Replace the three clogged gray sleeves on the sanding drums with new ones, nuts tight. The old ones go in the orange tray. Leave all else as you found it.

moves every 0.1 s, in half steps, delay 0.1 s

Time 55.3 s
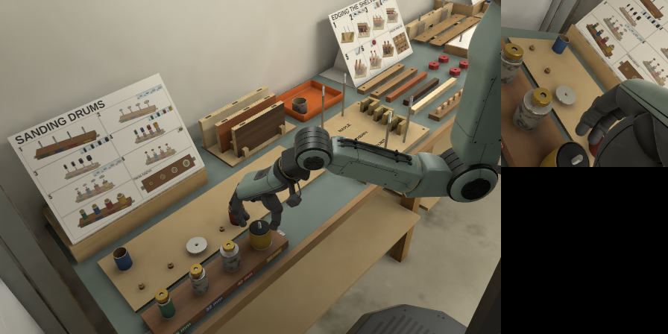C539 R486677419498600501406497535056t519517649i531592650m508593650r487551569e598649414

R405488507501440498500r500499506
R401496506500438500500t500501500r500498505
R408498506499438502500t500501500r500498504
R414500506499442504500r500499503
R423510505499450504500
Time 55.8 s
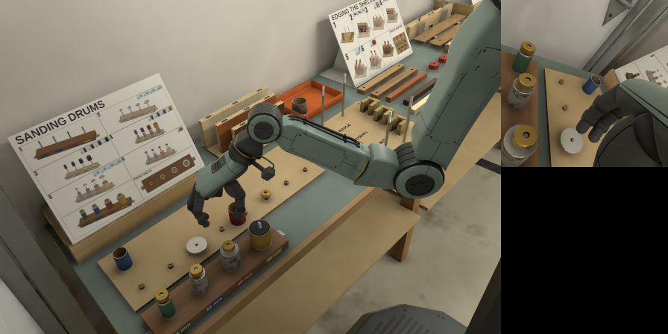C539 R462673420499600500402499481059t520517649i531595650m508595650r487549578e572646418

R432526503499456502500
R448554504499466502500
R466574502499478502500
R485572500499490502500
R498558499
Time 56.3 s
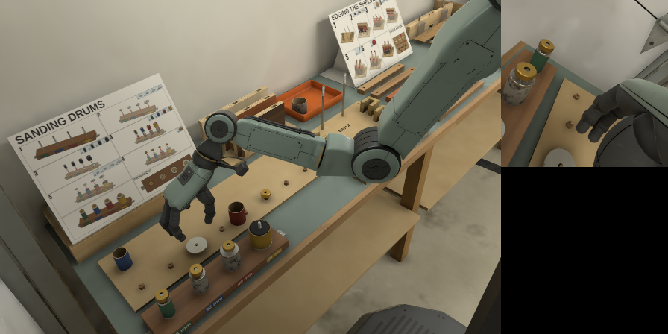C539 R446684421499600499415498447058t520517649i531595650m508595650r487548580e553639424

R502532501
R502512501
hold
hold
R501512498t500501500i500499500m500499500
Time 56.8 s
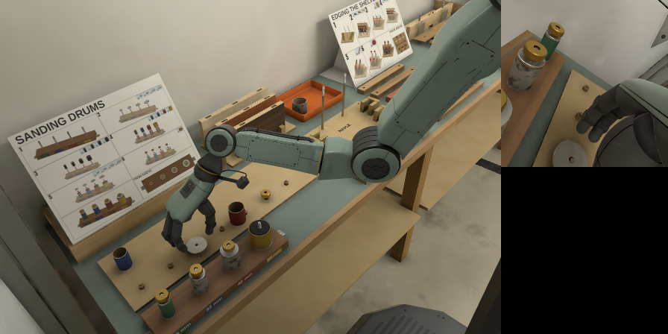C539 R446692421498600499416498446058t520517649i531595650m508595650r487548580e553639424

R501524498
R501530498
R500526500
R502516501
hold
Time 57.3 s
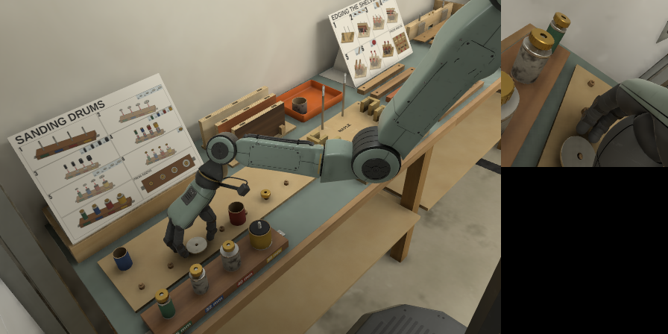C539 R446698421498600499416498446057t520518649i531594650m508594650r487548580e554639424

R500502500
hold
Rt500502500i500497500m500498500
Rt500505500i500494500m500494500
Ri500494500
Ri500494500m500494500
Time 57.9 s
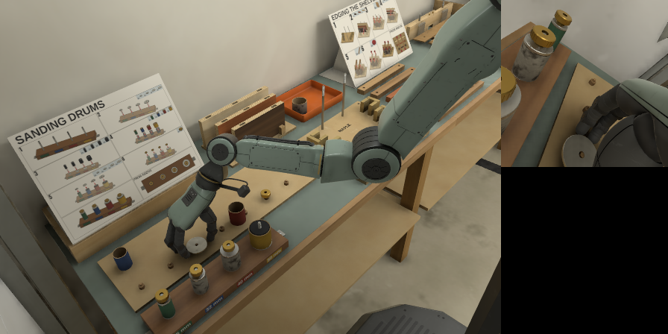C539 R446698421498600499416498446054t520519649i531591650m508592650r487548580e553639424

Rt500505500i500493500m500499500
R500502500500498500500t500503499i499497499m500498499
Rt500511498i499495498m500495498r500500498
Rt501518497i499492498m500491497r500500496
Rt501520496i499490498
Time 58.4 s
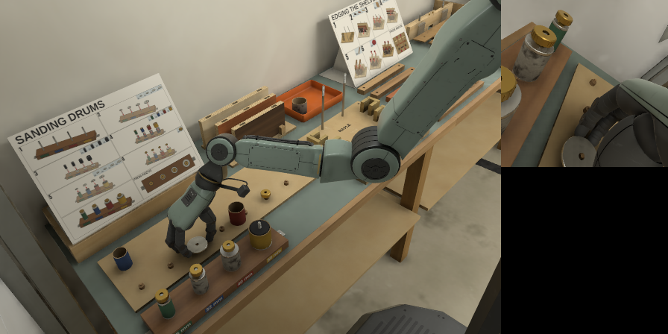C539 R446698421498600499416498445047t519521648i531587650m508588650r487548579e553639424

Rm500490498r500500496
R500498500i498489498r500500497
R500486500t502519497r500500497
R500466500498502499500m500490497r500501497
R500440500
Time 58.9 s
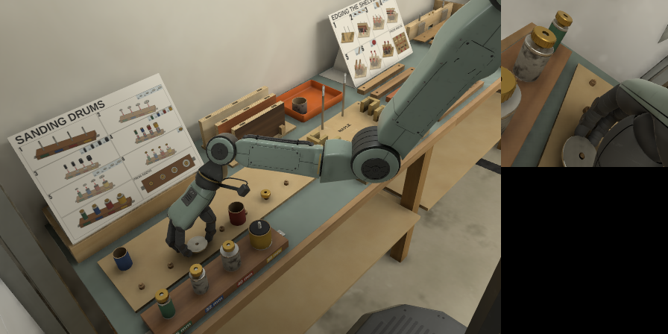C539 R446697421498600499416498445045t519523648i531586650m508587650r487548573e553639424

R504418499i499490498r500501497
R520410498
R540416498500500500500r500501497
R570442497
R594472495
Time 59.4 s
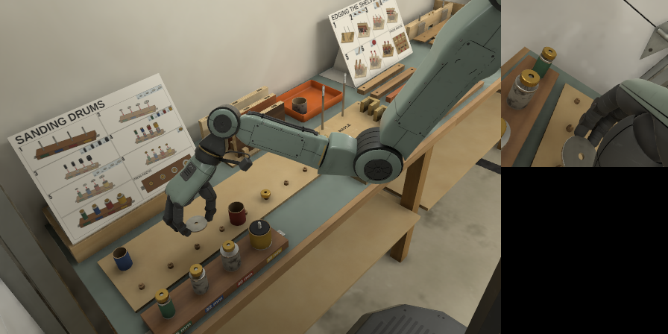C539 R450676421497600499416497446045t520522649i531586650m508587650r487550569e556640424

R607492494r500501499
R609500493
R607502492
R599506494
R568522497
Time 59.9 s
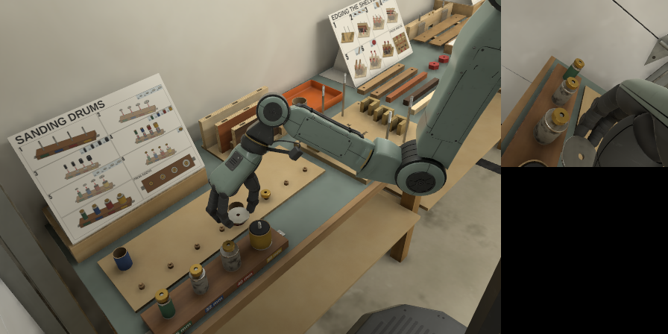C539 R478672419497600499416497447045t520522649i531586650m508587650r487551567e579648419

R532534498
R511524499
hold
hold
R501500498
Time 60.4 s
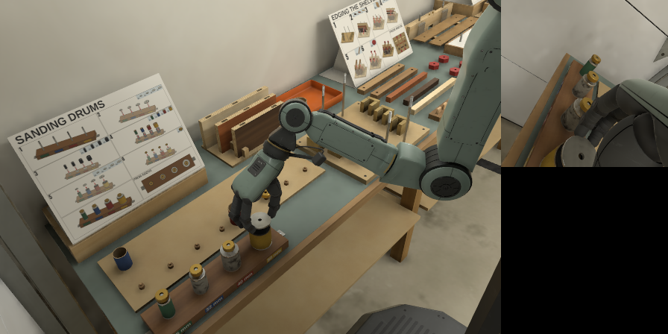C539 R487677419498600499416497446045t520522649i531586650m508587650r487551567e589649417

hold
R498502499
R496504499500498500500
hold
hold
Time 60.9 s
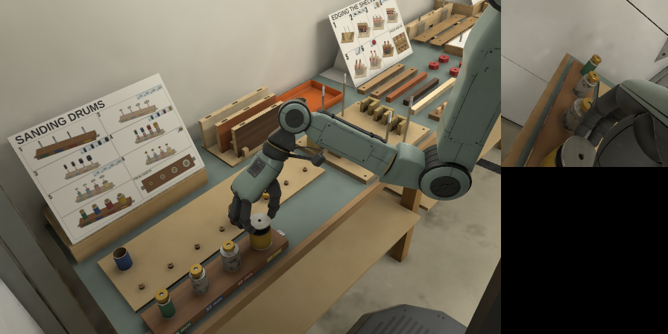C539 R487678418498600499416498446045t520522649i531586650m508587650r487551567e589649417

hold
R502502501500490500500
R500504500500478500500
R500504500500474500500
R500502500500474500500
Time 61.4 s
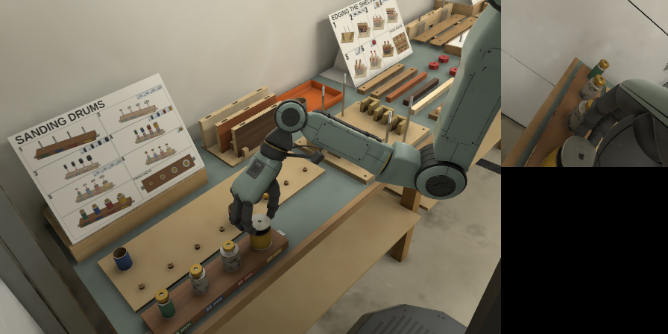C539 R487678418498600499421498439045t520522649i531586650m508587650r487551567e587649417

R500502500500474500500
R500502500500476500500
R500500500500486500500
hold
hold
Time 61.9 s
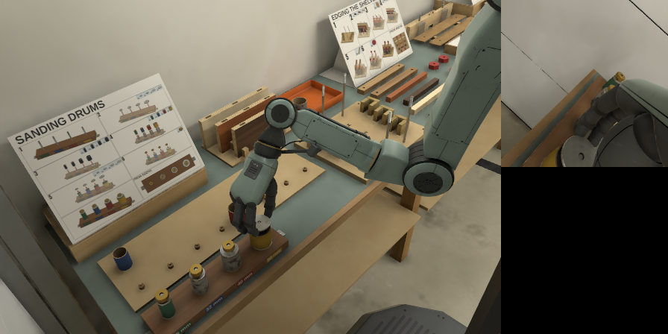C539 R487679418498600498436497423045t520522649i531586650m508587650r487551567e582648420

R502506501
R500514500501500498500
R500518500
R500514500
R500508500
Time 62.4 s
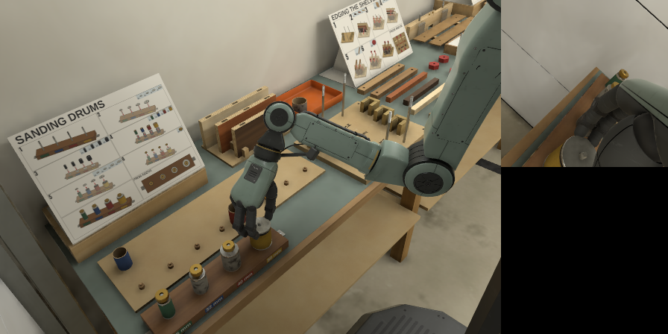C539 R487682418499600499436498423045t520522649i531586650m508587650r487551567e582648419

hold
hold
Rt500510499i499495499m500496499
R500502500t500499500i500499500m500499500
R500502500500498500500i500501500m500501500
Ri500501500
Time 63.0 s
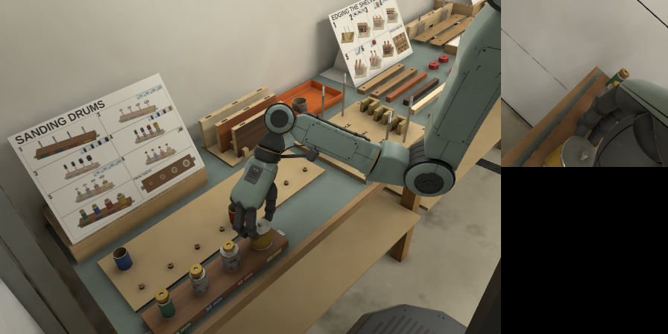C539 R487682418499600499436498423046t520522649i531586650m508587650r487551567e582648419

Rt500501500i500501500m500501500
R500498500t500499500i500501500m500501500
R500484500t500496500i500506500m500505500r500500501
R501466504500502500500t500495500i499508500m500508500r500498506
R504458533501508498500t500497500i499506500m500505500r500497508
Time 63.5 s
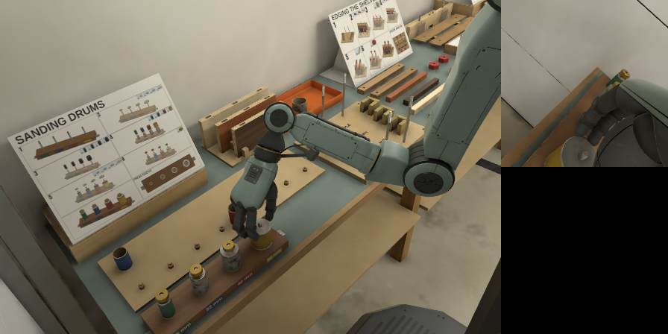C539 R487681418499600499436498423052t520519649i532590650m508590650r487551567e582648420

R506458565501516498500t500501500r500497508
R509474595501522498500r500499506
R513492616501526498500t500501500r500500504
R513502622501526498500
R512508619503526499500
